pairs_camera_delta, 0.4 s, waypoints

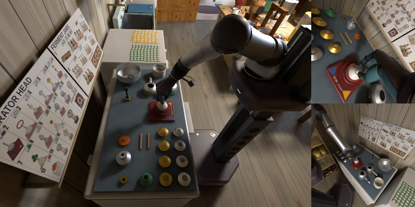R 41 -21 898, -8 62 78, -87 34 -37, 13, tips 15 29 125, 24 57 126, 6 57 126, -10 43 56, -22 42 51. Base. Camera 801, 4 -64 -77

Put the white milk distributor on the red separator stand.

position x=+0 y=-3 z=-3 rotation rx=-0.5 ry=+0.5 rz=-0.4 grip=+39 thumb thumb_x=+0 thumb_y=-22 thumb_z=-1 index index_x=+0 index_y=+27 index_z=-1 middle middle_x=+0 middle_y=+25 middle_z=-1 ring ring_x=+0 ring_y=-2 ring_z=+6 little little_x=+1 little_y=-3 little_z=+3 | base forward=+0 left=-1 turn_left=+0.0
